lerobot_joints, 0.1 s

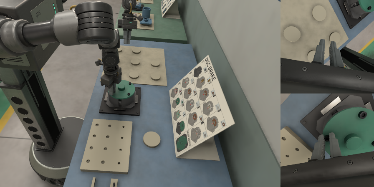R joints 110 9 -127 119 -51 2 -145, 426 -107 97, 0 0 -100, 35 94 0, 12. L joints 104 54 -104 123 -59 13 119, 451 228 186, 2 -44 -90, -69 -66 31, 12. Torso joints 785. Base. Camera 583 -790 769, -2 72 -70, 99 9 6
{"right_j1.pos": 110.2, "right_j2.pos": 8.7, "right_j3.pos": -127.5, "right_j4.pos": 119.0, "right_j5.pos": -50.8, "right_j6.pos": 2.2, "right_j7.pos": -145.4, "right_grip.pos": 11, "left_j1.pos": 103.8, "left_j2.pos": 54.0, "left_j3.pos": -103.6, "left_j4.pos": 122.9, "left_j5.pos": -58.5, "left_j6.pos": 13.2, "left_j7.pos": 119.2, "left_grip.pos": 11, "t1.pos": 785.4, "forward.pos": 0.0, "left.pos": 0.0, "turn_left.pos": 0.0}

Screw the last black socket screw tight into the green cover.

{"right_j1.pos": 109.9, "right_j2.pos": 9.0, "right_j3.pos": -127.1, "right_j4.pos": 119.1, "right_j5.pos": -51.4, "right_j6.pos": 2.0, "right_j7.pos": -139.1, "right_grip.pos": 0, "left_j1.pos": 103.8, "left_j2.pos": 53.9, "left_j3.pos": -103.6, "left_j4.pos": 122.9, "left_j5.pos": -58.5, "left_j6.pos": 13.2, "left_j7.pos": 119.3, "left_grip.pos": 11, "t1.pos": 785.4, "forward.pos": 0.0, "left.pos": 0.0, "turn_left.pos": 0.0}
